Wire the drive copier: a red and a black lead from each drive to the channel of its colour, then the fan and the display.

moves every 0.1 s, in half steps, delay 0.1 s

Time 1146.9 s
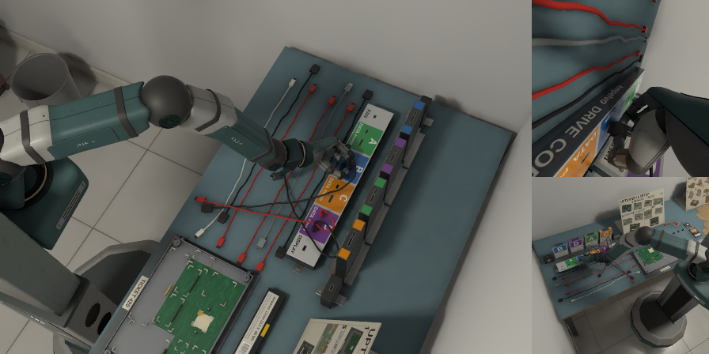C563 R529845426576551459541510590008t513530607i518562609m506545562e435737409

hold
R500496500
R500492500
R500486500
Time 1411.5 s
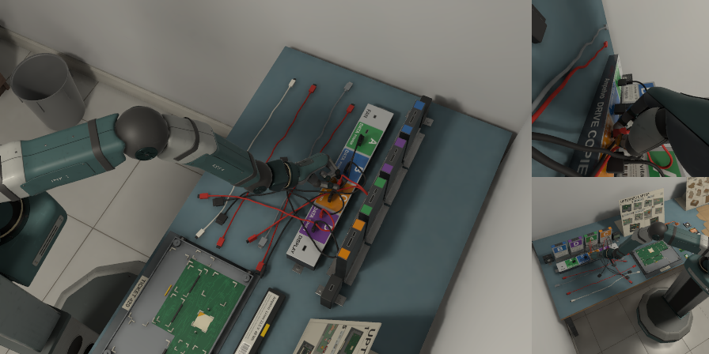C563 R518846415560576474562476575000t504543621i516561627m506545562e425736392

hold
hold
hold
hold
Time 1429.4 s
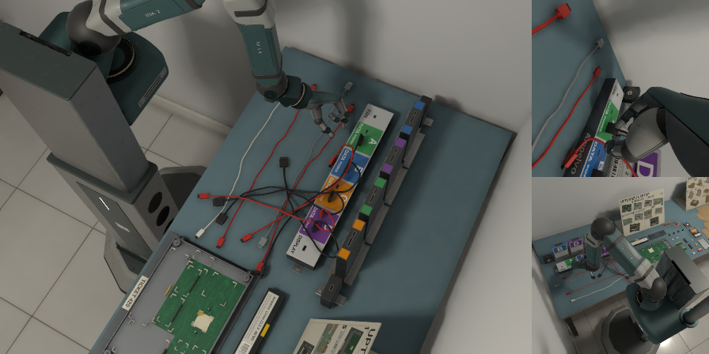C563 R521837448535578448580504560013t515527624i515567625m506544574e466706457

hold
R500500500500500500500
R500498500
R502502499t500503500i500497500
R508514491497500502500t500504499i500497499
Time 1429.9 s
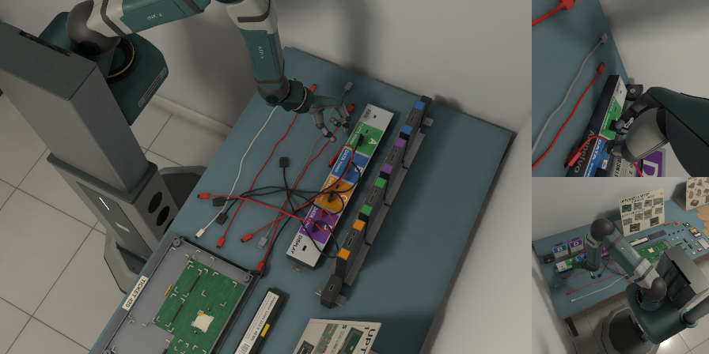C563 R522838448535577447580504560012t515527624i515566625m506544574e467707457

R513528484495498504500t500503500i500497500
R512530483495498504500t500503499i500497499
R510524487495498504500t500500501i500499501
R505512493t500502500i500498500
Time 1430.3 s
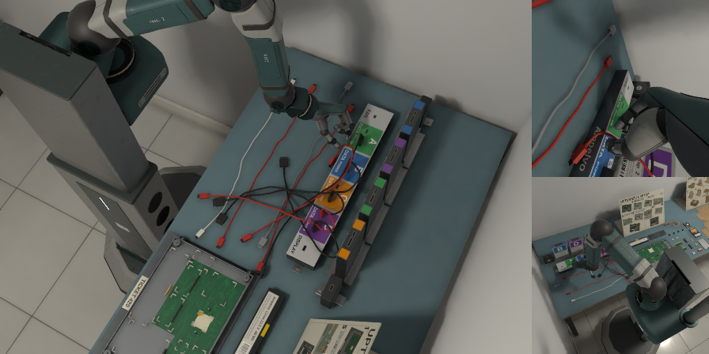C563 R524844444534576445579509561007t515531624i515563625m506544574e469712455

Rt500498501i500502501
Rt500499500i500501500
Rt500504500i500495500
Ri500495500
Rt500505500i500495500
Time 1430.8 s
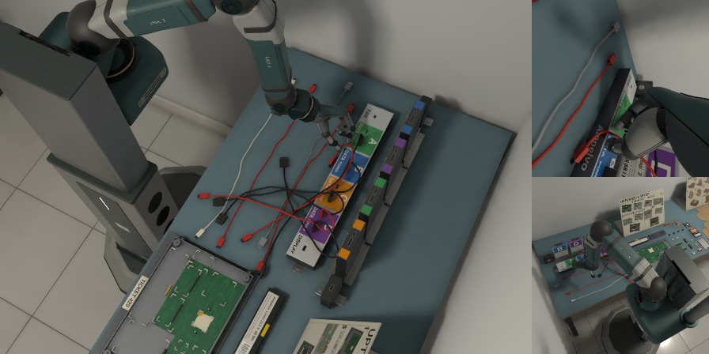C563 R524844444534576445579509561003t515533624i516560626m506544574e469712455

Rt500504500i501495500
Rt500504500i501495500
Rt500504500i501494500
Rt500504500i501494500
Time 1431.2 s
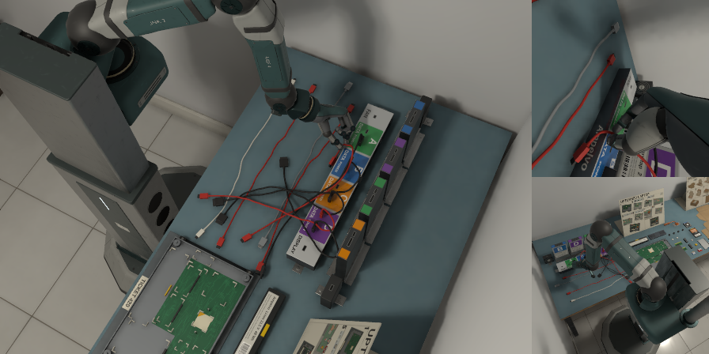C563 R524844444534576445579509561000t515537624i516555626m506544574e469712455

Rt500505500i501494499
Rt500506499i501493498
Rt500508499
Rt500507498
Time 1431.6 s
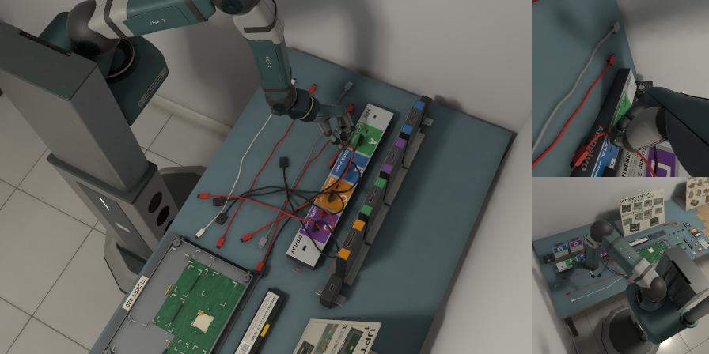C563 R524844444534576445579509561000t515538625i517552626m506544574e469712455

Rt500511497i501490497m500500498
Rt501514495i502486495m500500497
hold
Rm500500497
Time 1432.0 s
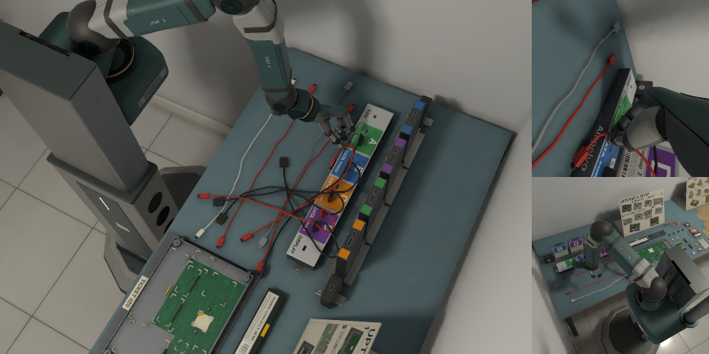C563 R524844444534576445579509561000t515539625i516553626m506544572e469712455

Rm500500497
Rm500500497
Rm500500497
Rm500500497
Rm500500497
Rm500500497
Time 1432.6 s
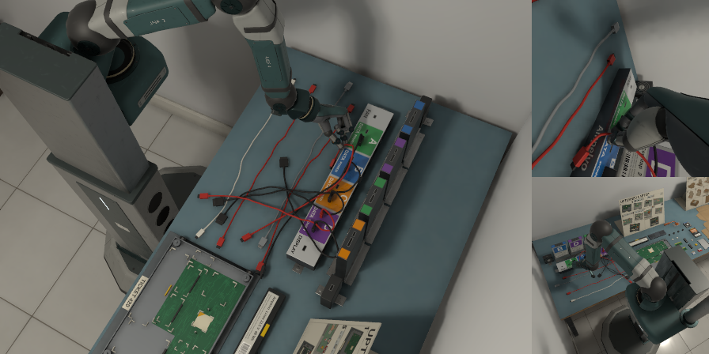C563 R524844444534576445579509561000t515538625i516553626m506544566e469712455

Rm500500497
Rm500501498
Rm500501498
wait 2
R502490493505506493500t501512496i502488496m500500501
R504480489510512487500t500503498i500498499m500499505
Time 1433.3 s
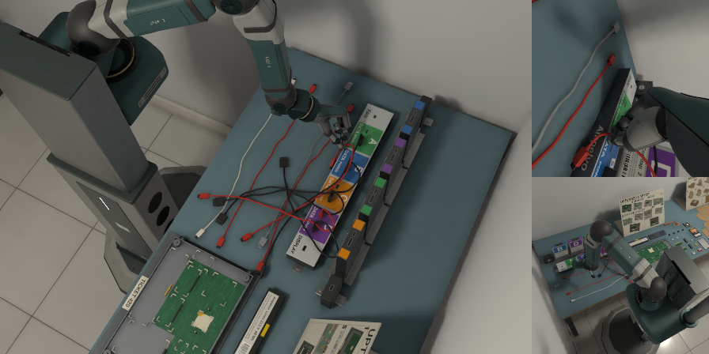C563 R524843444534576445580507559000t515538625i516553626m506545563e469712455

R504484492t500494499i499508500m500499509
R503492495503504495500t500492499i498513500m500501508
R505490491505508491500t500492499i498514498m500500506
R508488484508512488500i499509499m500500502
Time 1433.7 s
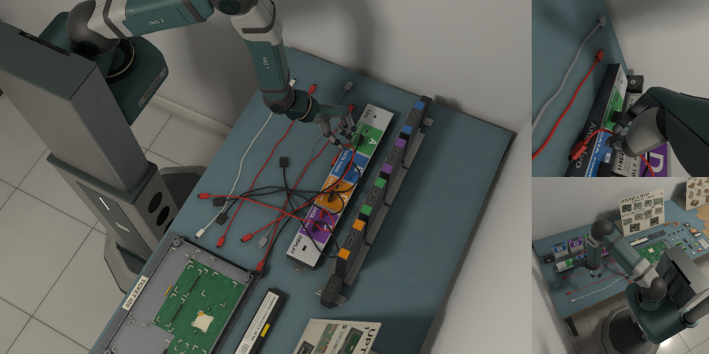C563 R525841442536577447584498555006t515531624i515562625m506545572e469711454

R509500480505510491500t500498500i500503500m500500501
R511512481i500500501m500499501
R508512491
hold
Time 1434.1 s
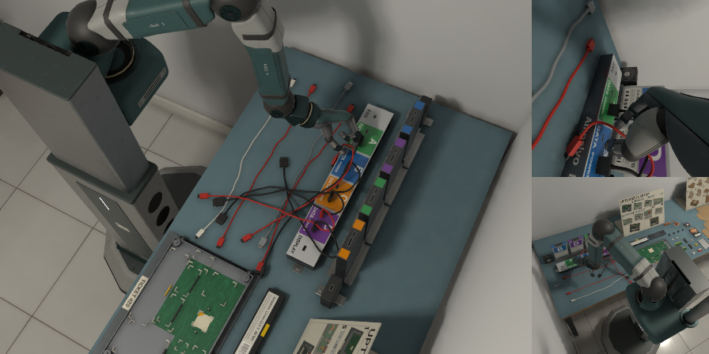C563 R527842439537577447586494551010t515529624i515565626m506544573e469714452

Rm500500501
Rt500505500i500494500
hold
Ri501494500
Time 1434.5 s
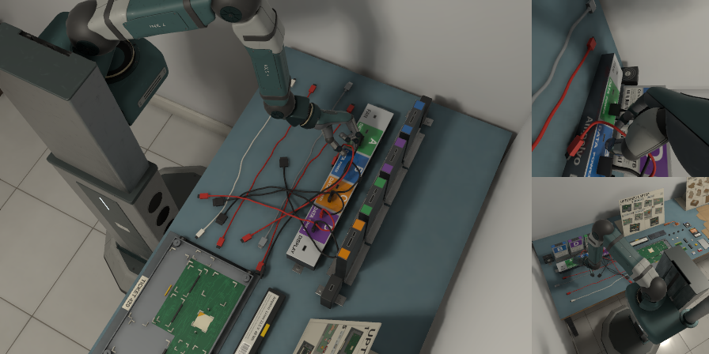C563 R527842439537576447586494551004t515532624i515561626m507544574e469714452

Rt500504500i501494500
Rt500504500i501494500
Rt500504500i501494500
Rt500504500i501494499
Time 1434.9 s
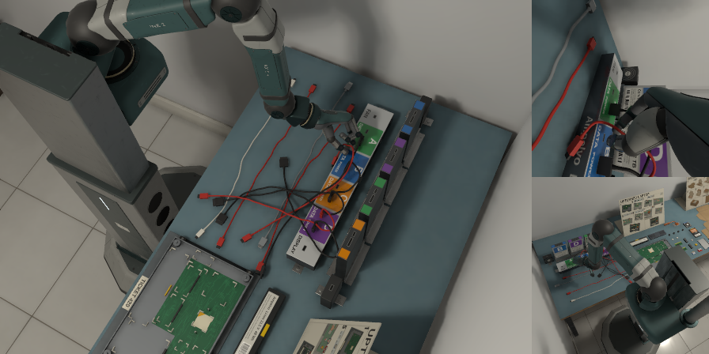C563 R527842439537576447586494551000t515537624i516554626m507544574e469714452

Rt500504500i501494499
Rt500504500i501495498
Rt500505500i500496499
Rt500506500i500496499
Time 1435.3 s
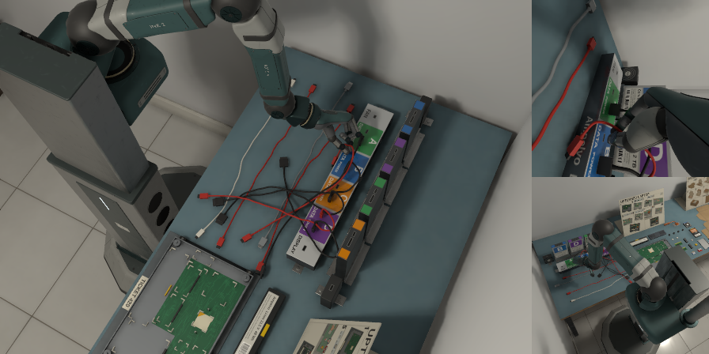C563 R527842439537576447586494551000t515539625i517551625m507544574e469714452

Rt500507499
Rt500507499
Rt501506498
Rt501510496i501491497m500500497
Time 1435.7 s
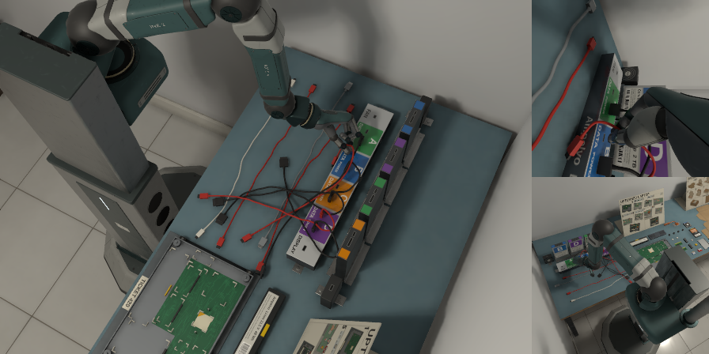C563 R527842439537576447586494551000t515541626i517552626m507544574e469714452

Rt501513495i502487496
Rm500500497
Rm500500497
Rm500500497
Rm500500497
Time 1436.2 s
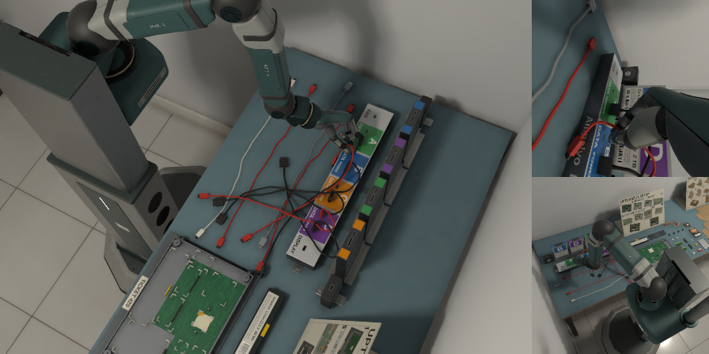C563 R527842439537576447586494551000t514541625i517551625m507544570e469714452

Rm500500497
Rm500500497
Rm500500497
Rm500500497
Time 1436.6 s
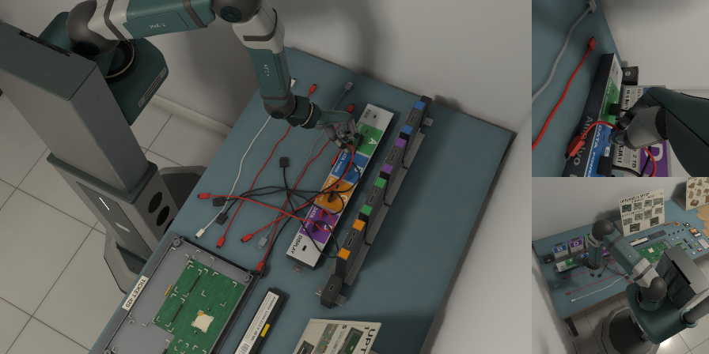C563 R527842439537576447586494551000t514541625i517551625m507544566e469714452

Rm500500497
Rm500501498
hold
Rm500501499
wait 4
